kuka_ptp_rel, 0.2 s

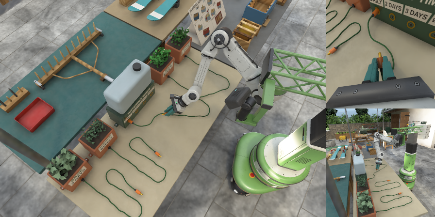R joints 33 119 -146 127 -8 -32 -45, 823 125 79, 58 36 -73, 51 -86 -2, 16. Torso joints 385. Base. Camera 646 783 1386, 14 -46 -88, -95 -30 0

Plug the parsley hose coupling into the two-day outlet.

PTP_REL {A1 -7.57, A2 -3.35, A3 3.51, A4 -3.01, A5 21.49, A6 -11.82, A7 -2.12}
GRIP(0.0)
SET_torso({t1 1.0})
